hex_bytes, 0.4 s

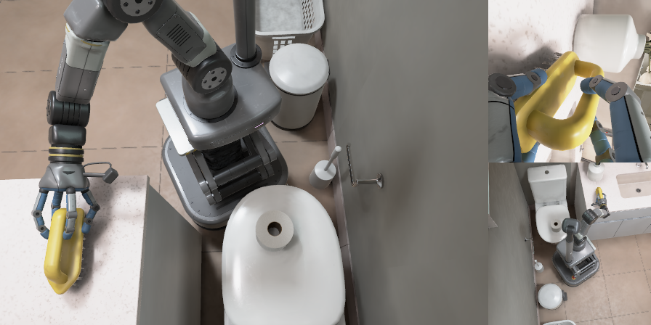R -361 639 101, -5 33 -94, -71 -68 -20, 51, tips 0 -39 123, 24 0 125, 0 25 125, -47 0 124. Camera 1096, -3 94 34, 100 3 0

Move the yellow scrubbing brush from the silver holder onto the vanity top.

7D37D081E800800800B73800800800800800800800800800800800800
